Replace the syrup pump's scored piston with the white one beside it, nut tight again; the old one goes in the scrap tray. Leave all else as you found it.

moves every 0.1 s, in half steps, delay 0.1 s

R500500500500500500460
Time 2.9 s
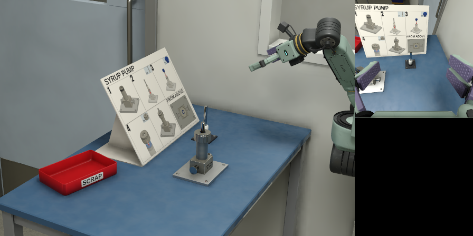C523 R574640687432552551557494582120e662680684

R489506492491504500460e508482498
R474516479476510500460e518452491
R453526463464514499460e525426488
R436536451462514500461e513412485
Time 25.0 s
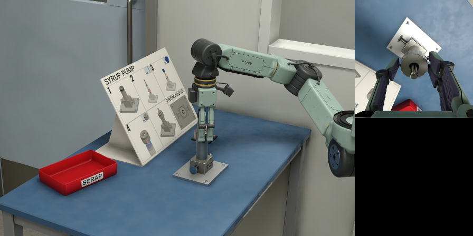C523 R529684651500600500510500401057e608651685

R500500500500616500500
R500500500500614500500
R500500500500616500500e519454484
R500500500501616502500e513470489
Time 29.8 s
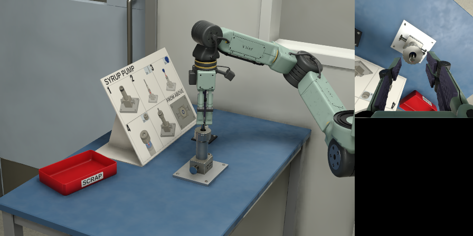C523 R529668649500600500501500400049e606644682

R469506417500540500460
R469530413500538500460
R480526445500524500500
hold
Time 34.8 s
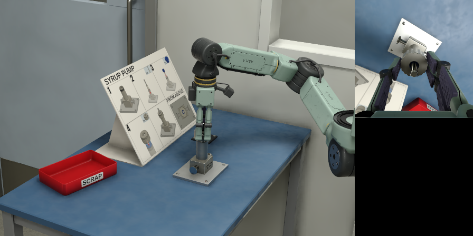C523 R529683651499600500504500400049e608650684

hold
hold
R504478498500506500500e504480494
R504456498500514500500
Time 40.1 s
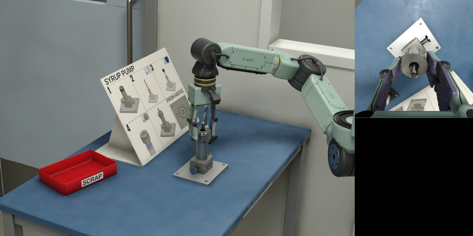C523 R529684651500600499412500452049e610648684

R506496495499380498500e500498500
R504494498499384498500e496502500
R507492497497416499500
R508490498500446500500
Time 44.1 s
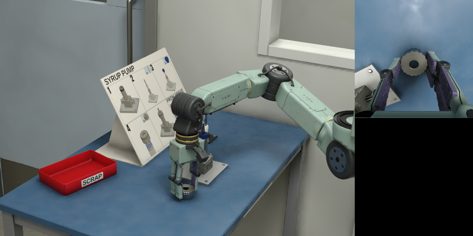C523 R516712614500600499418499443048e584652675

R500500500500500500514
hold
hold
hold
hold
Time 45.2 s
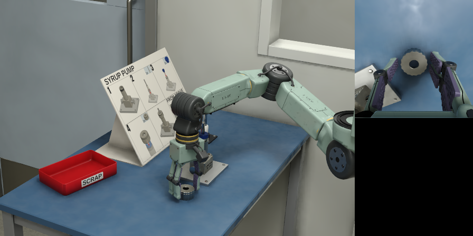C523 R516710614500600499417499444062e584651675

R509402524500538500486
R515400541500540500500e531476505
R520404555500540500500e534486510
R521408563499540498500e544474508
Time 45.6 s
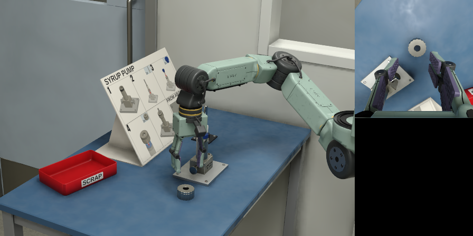C523 R518691619499600499406499467057e589643674

R523410567499540498500
R526422576502540499500
R531442587502540499500
R532474589501540497500
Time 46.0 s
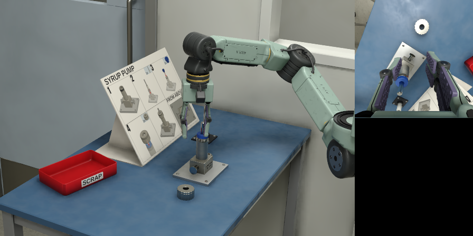C523 R523672633499600499400499496048e600636676

R529506584499542498500
R520544559500540500500
R511568532502538499500
R504566513502534499500
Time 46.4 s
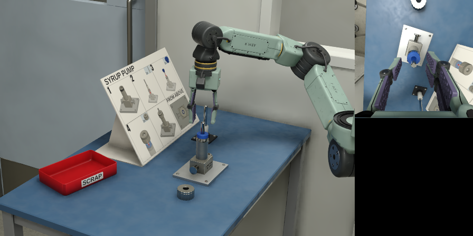C523 R529673649499600499403499525048e611637679

R502546504500526500500
R500524500500514500500
hold
hold
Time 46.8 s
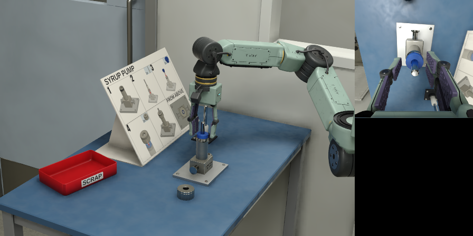C523 R529683651499600499410500543048e614639681

R500500500501500502460
R500500500501500502460
R500500500500500500460
R500498500500500500460
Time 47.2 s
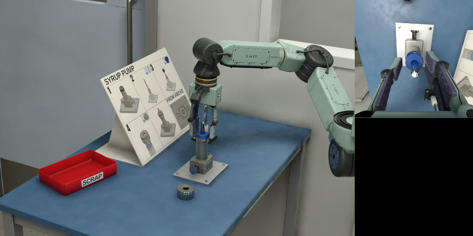C523 R529683651499600500410499543042e614639681

R500500500500500500465
hold
hold
hold
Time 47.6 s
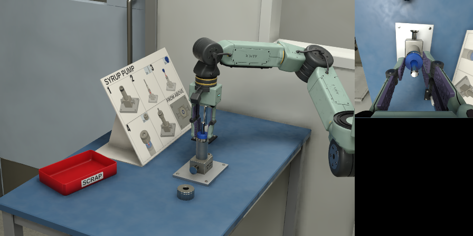C523 R529683651498600500410499543033e614639681

hold
hold
R502480499500506500500
R502456499500514500500
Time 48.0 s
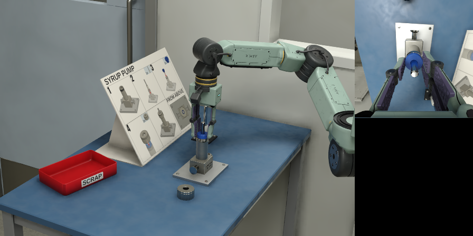C523 R529683651499600500410499543033e614639681

R501426497500526500500e488480488
R499408498499536498500e483474484
R502414490499540498500
R506428475500542500500e490468478
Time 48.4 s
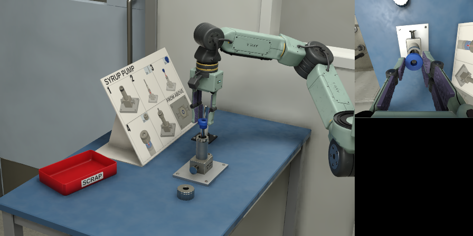C523 R529670651499600500419499558033e612634678

R514464447500540500500e490486489
R521496423500540500500e488500497
R524528411500540500500e487508502
R525552413499540498500e484520508
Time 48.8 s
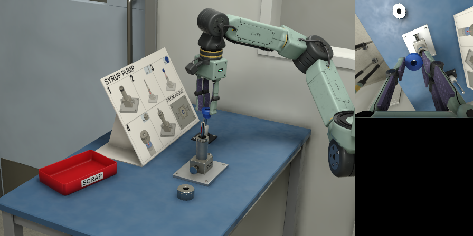C523 R532661641498600500440499580033e610630675

R522574425497540499500e482530513
R518590436498540501500e478542519
R514598442498540501500e476544518
R513600445498542501500e477536511
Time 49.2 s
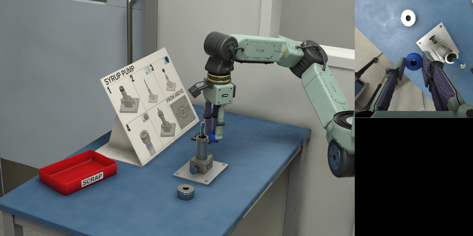C523 R537675625499600501465499594033e607635678

R512600452498542501500e470546512
R510598462498540501500e472546511
R506592475498540501500
R505582487500538500500
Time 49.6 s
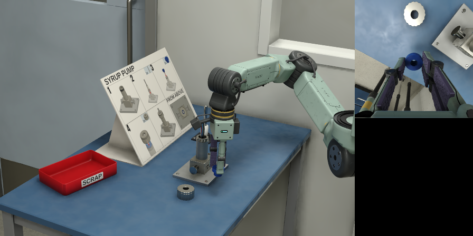C523 R539693615499600501490499600033e601644680

R504560494500532500500
R502538499500524500500
hold
R500504500
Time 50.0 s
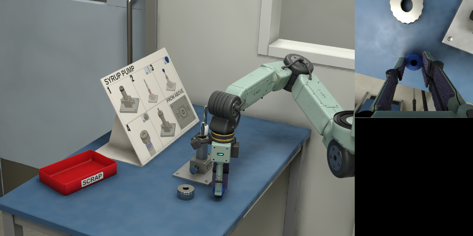C523 R540709613499600501517499598033e599646680

hold
hold
R500502500500500500515
hold
hold
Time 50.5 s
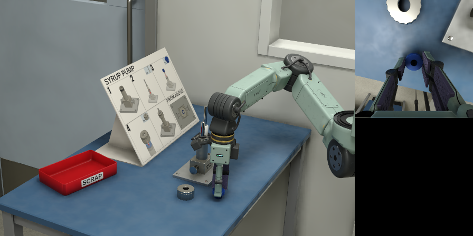C523 R540710613499600501519499598035e599646680

hold
hold
hold
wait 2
R500476500
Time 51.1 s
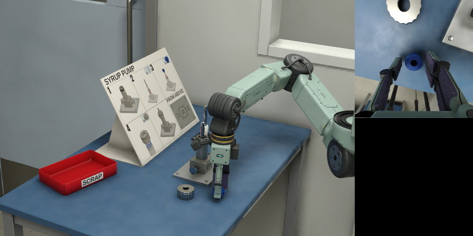C523 R540710613499600501519499598048e599646680

R499450503503502505500e505500502
R498428514508506516500e520502508
R499422529513512527488e544486508
R500426547516514532500
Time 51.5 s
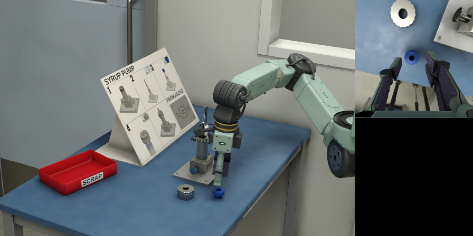C523 R540699614491600505522497598048e601646681

R501430562515514535500
R499436572515512537500
R500438573515512535500
R501438571513512536500
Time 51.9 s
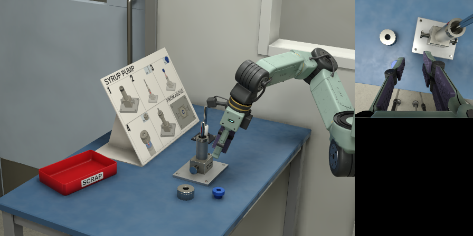C523 R540684628467593517532494594036e618642683

R498440570513512536500
R493454568513512536500
R484470568511512537500
R470504557510510535500
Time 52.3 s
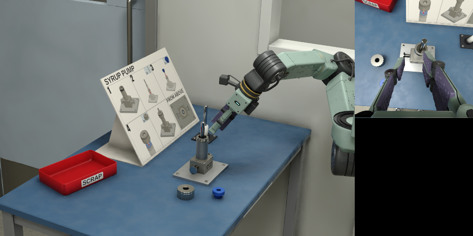C523 R539673642446579528542496591036e634645684

R458530542508508531500e513546514
R461540525505504520500
R473534513
R487518504
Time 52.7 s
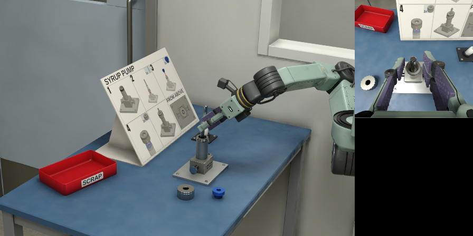C523 R531678650434567534546500589036e639654687

R496506500
hold
R500502500500500500464
hold
hold
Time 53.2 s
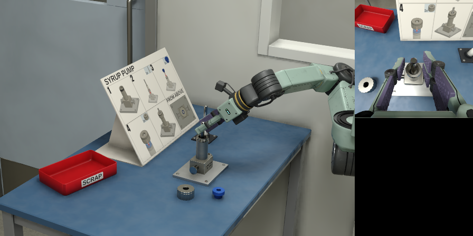C523 R530680651434567534546500589036e638655687

hold
hold
hold
hold
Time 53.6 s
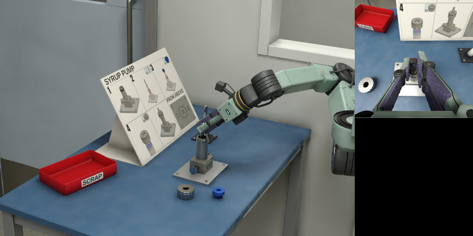C523 R530680651434567534546500589012e638655687

hold
hold
hold
R500480500
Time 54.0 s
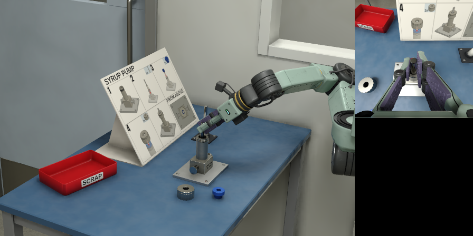C523 R530680651434567534546500589011e638655687

R500456500
R500424500
R500406500
R493402499
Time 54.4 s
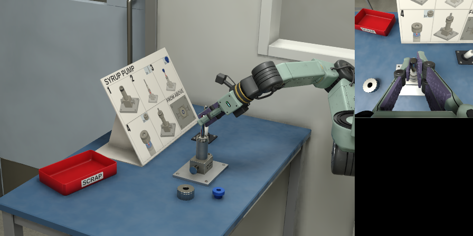C523 R530672651434567534546500589011e638651686

R480418496502498499500
R452448492502494499500
R425474487500492500500e431482495
R404492484500492500500e402510503
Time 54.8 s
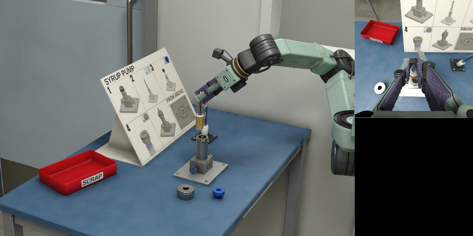C523 R525655650434568533544499590011e632642684

R394500482501492502500e393516498
R389506480501490502500
R389508480501490502500
R387510481499490503500
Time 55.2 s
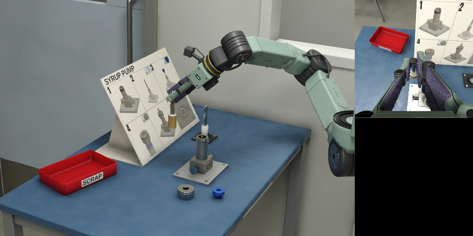C523 R504654646433568529539499592011e611643682

R388514483499492503500
R388518483501492502500
R392520483501490502500
R392522483501490502500
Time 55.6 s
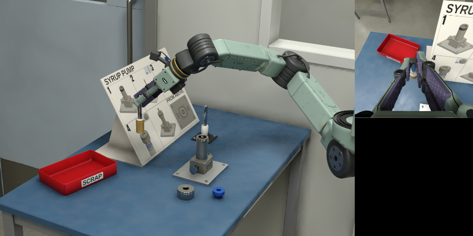C523 R480657642431568524533500594011e593643677

R393526485501490502500
R393532485501492502500
R395542484499492503500
R407556487500490504500
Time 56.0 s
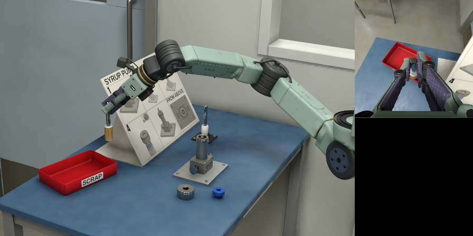C523 R460661639430569520527499596011e576647668

R421568489502490504500
R443566492502492504500
R466552494501494502500
R486528498
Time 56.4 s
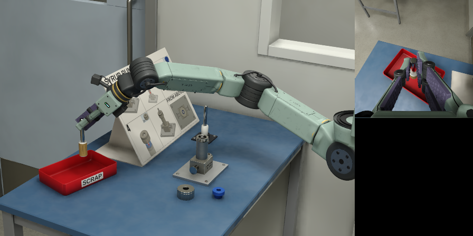C523 R441675636428568516521500598011e566655662

hold
hold
hold
R500520500
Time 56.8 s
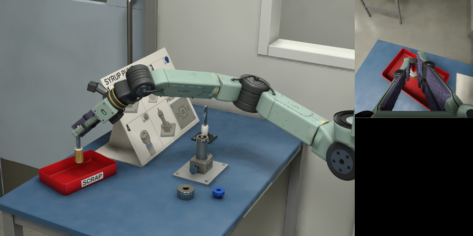C523 R439678636428567515519499598011e565657662

R500540500
R500554500
R500552500
R500542500
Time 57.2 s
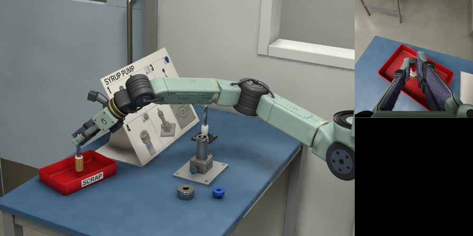C523 R439687636428567515519499598011e565660663

R500526500
hold
R501504502
R501500502
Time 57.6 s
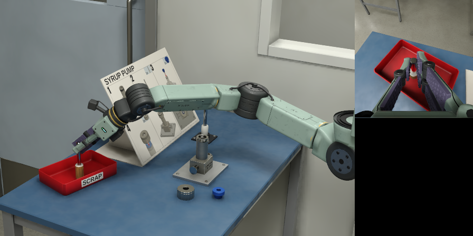C523 R439692636427567515519500598011e565663664

hold
R500500500500500500527
hold
hold
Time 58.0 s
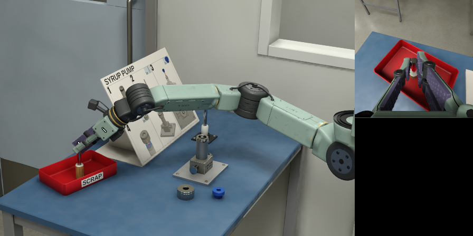C523 R439692636427567515519500598015e565663664

hold
hold
hold
hold
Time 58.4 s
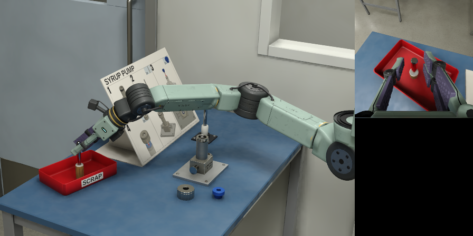C523 R439692636427567515519500598038e565663664

hold
R514482498
R531462494
R551444491499506498500
R568442485498510496500
